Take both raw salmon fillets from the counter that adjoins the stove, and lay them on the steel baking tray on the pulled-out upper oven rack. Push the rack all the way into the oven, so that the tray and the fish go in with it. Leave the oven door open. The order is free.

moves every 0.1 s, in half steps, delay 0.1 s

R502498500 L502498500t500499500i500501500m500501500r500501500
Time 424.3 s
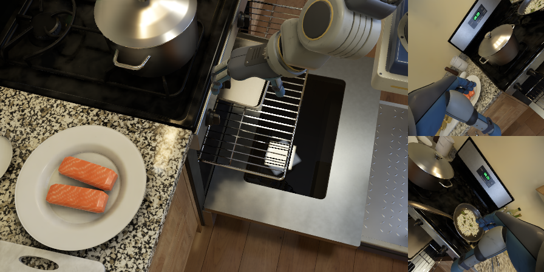C564 R538643476500600500404500528081t513490603i518589604m503590605r489590602e620542451 L511652347500600500596500473080t513510603i518411604m503411605r489410602e581546368

R504498506500502500500 L494502496500496500500t500489501i500512501m500512500r500512500
R508498514500506500500 L478508492502488500500i500514501
R514498524500508500500 L460514485506478500500t500486501i500513500m500512500r500512500
R515498534500512500500 L444518479506470500500t500498500i499500500m500501500
R519500542500514500500 L434522475506466500500t500487500i500505500m500504500r500506500
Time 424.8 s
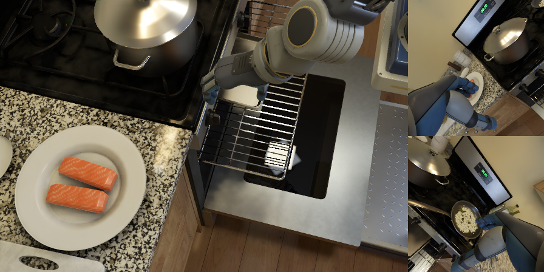C564 R539642480500600500405500532081t513490603i518589604m503590605r489590602e621542451 L504654345500600503599500485060t513497605i518426605m503423605r489423602e577547366

R523500548500516500500 L432524475506466500500t500496500i500503500m500505500
R527498550500518500500 L432524473506466500500t500486500i500510500m500505500
R531498553500520500500 L430524475508464502500t500502500i500501500m500503500
R533500553500520500500 L430524473508464502500
R533500553502520500500 L432524475506464502500
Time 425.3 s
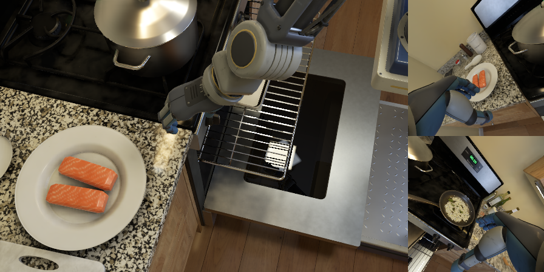C564 R547642495500600499413500549081t513490603i518589604m503590605r489590602e622542451 L483662338498599510598500521049t513491605i517430605m503428605r490428602e559557360

R535500551502520500500 L432522473506464504500
R537498549500518500500 L432522475506466504500
R539498547500518500500 L432522473506466504500
R541500547500520500500 L430522473506464504500
R543500545500520500500 L430524473506464504500
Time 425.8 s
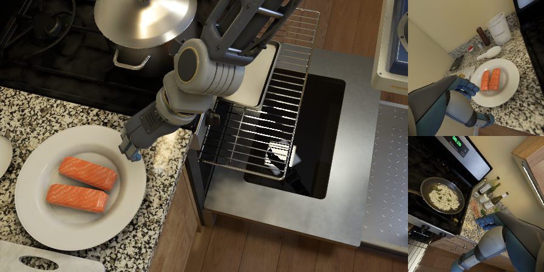C564 R556642508500600500423500564081t513490603i518589604m503590605r489590602e623542452 L464670331491598515586500552052t513493605i517429605m503428605r490428602e544568362

R543500545500518500500 L430524477504464504500
R545500543500518500500 L430524475504464504500
R545500539500520500500 L430522475504464506500
R545500535500518500500 L432524475504464506500
R543500533502516500500 L432524475504462508500
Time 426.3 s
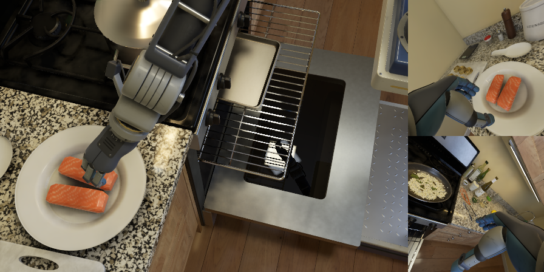C564 R567642517500600500435500576081t513490603i518589604m503590605r489590602e624542452 L446676325484597515567500574052t513493605i517429605m503428605r490428602e527584378

R540500529500514500500 L432524475504464508500
R536500525500514500500 L434522477504464508500
R530498518500512500500 L442520479502468506500
R528500516500510498500 L450518483502472506500
R524500512500508498500 L462514483502478506500
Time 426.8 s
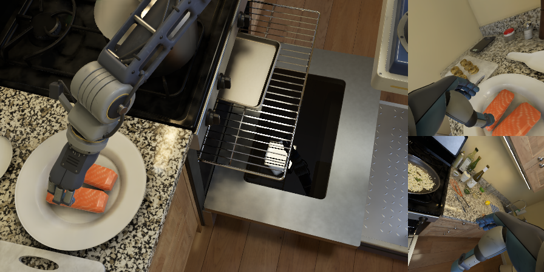C564 R576642524500600500444500583081t513490603i518589604m503590605r489590602e625542452 L428682320474596512541500591052t513493605i517429605m503428605r490428602e515614386

R518500508500506500500 L472510490502484506500
R514498506 L484504494500490504500
hold
hold
hold
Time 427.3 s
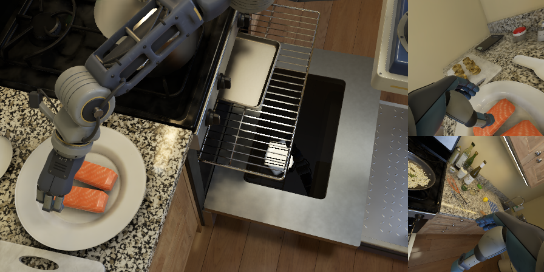C564 R579642526500600500447500585081t513490603i518589604m503590605r489590602e625542452 L422685318471595509531500595052t513493605i517429605m503428605r490428602e514626381

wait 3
R504498500 L504496498
hold
hold
L504500500
L506518500500496500500
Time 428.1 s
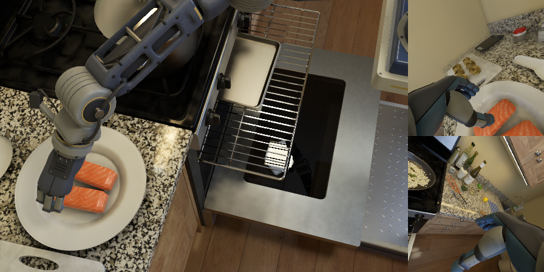C564 R579642526500600500447500585081t513490603i518589604m503590605r489590602e625542452 L423685318471595509532500595052t513493605i517429605m503428605r490428602e514625381

L506540500500492500500
L506560500500492500500
L506568500500492500500
L504562500
L502552500500498500500
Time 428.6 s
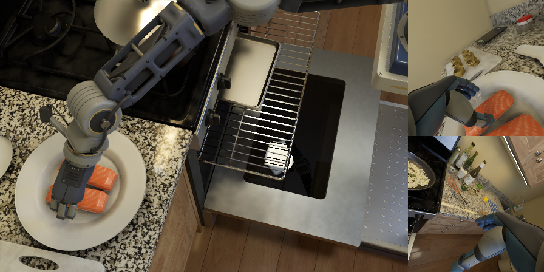C564 R579642526500600500447500585081t513490603i518589604m503590605r489590602e625542452 L424698318470595508526500597052t513493605i517429605m503428605r490428602e513634381

L502538498
L504524498
L502510500
Lt500499500
hold
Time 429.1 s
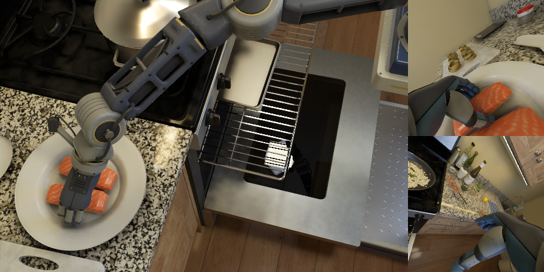C564 R579642526500600500447500585081t513490603i518589604m503590605r489590602e625542452 L423706318470595507525500597052t513493605i517429605m503428605r490428602e514640379

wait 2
Lt500495500i500506500m500506500r500506500
Lt500489500i500512500m500512500r500512500
Lt500489500i500512500m500512500r500512500
Lt500489500i500506500m500505500r500511500
Lt500494500i500506500m500506500r500505500
Lt500496499i500505499m500503499r500507500
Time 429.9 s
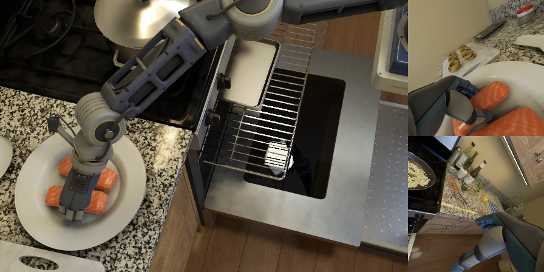C564 R579642526500600500447500585081t513490603i518589604m503590605r489590602e625542452 L423706318470595507525500597033t513485605i517439606m503439606r490440602e514640379

Lt500491498i500509499m500506499r500508500
Lt500487497i500509498m500506498
L502496500t500486497i500509498
L502484500r500504499
L502468500
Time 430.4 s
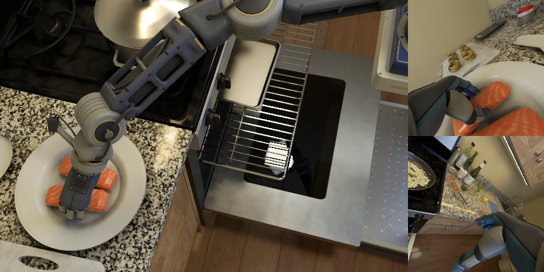C564 R579642526500600500447500585081t513490603i518589604m503590605r489590602e625542452 L423706318470595507525500597026t513482604i518444605m503444605r490446603e514640379

L502450500t500492499i500504499m500502500r500504499
L502442500t500496499i500503499e500468514
L502446500t500495499e500474510
L502458498t500492499i500505499
L502474500t500490498m500503499
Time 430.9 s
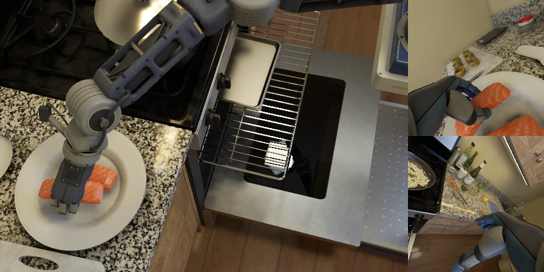C564 R579642526500600500447500585081t513490603i518589604m503590605r489590602e625542452 L423694318470595508525500597027t513484604i518444605m503444605r489447602e513632382

Lt500489498i500506499
Lt500488498
Lt500487497i499507498m500503499
Lr500503500
L506498502
L520498520t500489498m500503499
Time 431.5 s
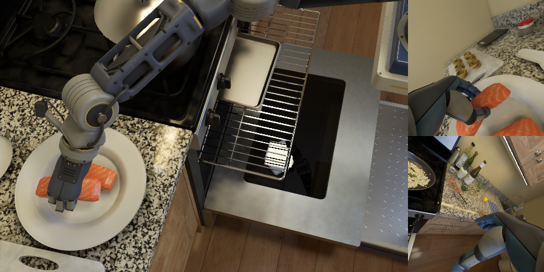C564 R579642526500600500447500585081t513490603i518589604m503590605r489590602e625542452 L424692318470595508525500597022t514480604i517446605m503445605r489448603e513631382

L537500543
L559500559
L581500563498498500500
L593496560496498500500t500490498i500506499r501503499
L599496554494498500500t500491498e533428577
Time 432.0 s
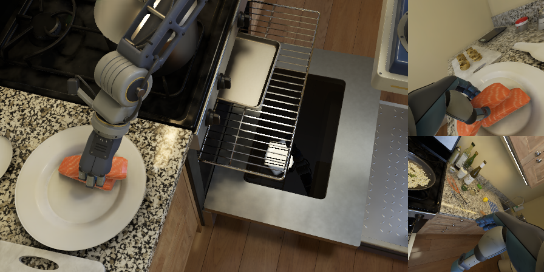C564 R579642526500600500447500585081t513490603i518589604m503590605r489590602e625542452 L438692331469595506525501597022t514480604i517446605m503445605r489448603e516620400

L603494548492498500500t500492499i500505499e537422559
R502498498 L605494544492498498500t499493499e539412533
L607496540492498498500t499494499i500504499m500502500r500503499e538402499
L607498540490500498500t499494499i500503499e538402477
L605498540490502496500t499495499r500503499e536420477
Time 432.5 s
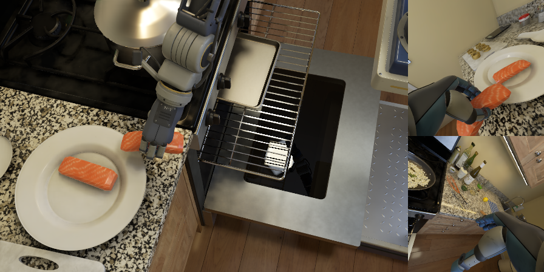C564 R579642526500600500447500585081t513490603i518589604m503590605r489590602e625542452 L469691344469595498523510597024t514482605i517446605m503445605r489448603e528590409

L603502540490502494500i500502500e532444493
L601506544490504496500t499495500m501501500e526464508
R502498500 L601510546488506496500e522480522
L599516548488508494500t499495499
L595524552490508494500m500502499r500504499
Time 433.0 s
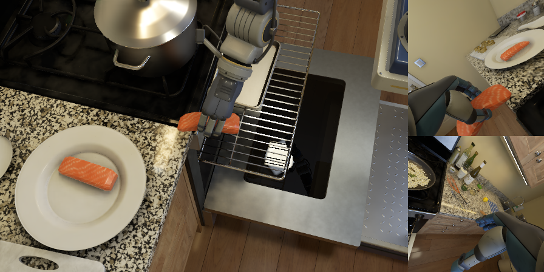C564 R579642526500600500447500585081t513490603i518589604m503590605r489590602e625542452 L496694355473596489529519594027t513485605i517445606m504445606r489449603e535581411

L589532557490510496500t500493499i500504499
L581540561490514496500
L573548565490516498500
L567556569490518500500t499493499m500502500
L561560571490522502500
